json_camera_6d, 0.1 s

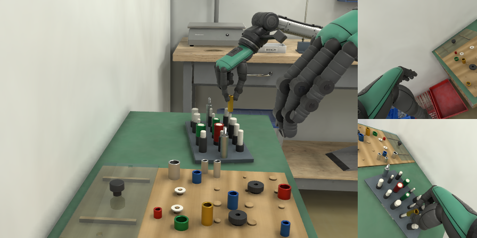R 140 -62 1136, 0 94 33, -93 12 -36, 3, tips 16 32 124, 17 56 126, 6 45 63, -10 43 56, -22 42 51. L 167 1 427, 0 95 30, 100 1 -2, 96, tips 15 12 123, 21 -106 124, 4 -106 125, -13 -107 122, -28 -104 102. Base. Camera 1227, 1 -95 -31
{"right": {"position": [0.140, -0.062, 1.136], "rotation": [0.378, 0.304, -0.874, -0.926, 0.120, -0.359], "gripper": 0.003, "thumb": [0.016, 0.032, 0.124], "index": [0.017, 0.056, 0.126], "middle": [0.006, 0.045, 0.063], "ring": [-0.010, 0.043, 0.056], "little": [-0.022, 0.042, 0.051]}, "left": {"position": [0.167, 0.001, 0.427], "rotation": [0.019, -0.304, 0.953, 1.000, 0.009, -0.018], "gripper": 0.096, "thumb": [0.015, 0.012, 0.123], "index": [0.021, -0.106, 0.124], "middle": [0.004, -0.106, 0.125], "ring": [-0.013, -0.107, 0.122], "little": [-0.028, -0.104, 0.102]}, "base": [0.000, 0.000, 0.000]}

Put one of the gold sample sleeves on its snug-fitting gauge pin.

{"right": {"position": [0.138, -0.056, 1.137], "rotation": [0.378, 0.315, -0.871, -0.926, 0.124, -0.357], "gripper": 0.000, "thumb": [0.018, 0.046, 0.120], "index": [0.019, 0.041, 0.120], "middle": [0.006, 0.045, 0.063], "ring": [-0.010, 0.043, 0.056], "little": [-0.021, 0.041, 0.052]}, "left": {"position": [0.167, 0.001, 0.427], "rotation": [0.020, -0.304, 0.953, 1.000, 0.009, -0.018], "gripper": 0.096, "thumb": [0.015, 0.012, 0.123], "index": [0.021, -0.106, 0.124], "middle": [0.004, -0.106, 0.125], "ring": [-0.013, -0.107, 0.122], "little": [-0.028, -0.104, 0.102]}, "base": [0.000, 0.000, 0.000]}
